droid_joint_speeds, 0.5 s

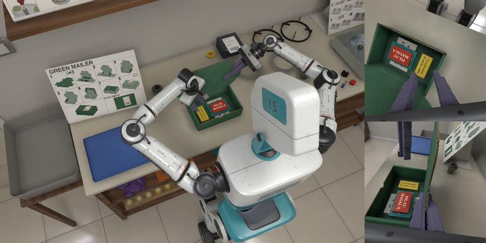R joints 85 45 -78 77 -47 71 -66, 543 -96 163, -2 82 -58, 100 3 0, 3. L joints 113 38 -99 104 -68 78 -82, 446 93 151, 5 -23 -97, -55 81 -22, 38. Torso joints 327. Base. Camera -202 395 1280, 46 -16 -87, -36 -93 -2

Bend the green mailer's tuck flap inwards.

[0.00, 0.00, 0.00, 0.00, 0.00, 0.00, 0.00, 1.00, 0.00, 0.57, -0.01, -0.04, 0.56, -0.12, 1.27, 0.70, 0.003, 0.000, 0.000, 0.000]
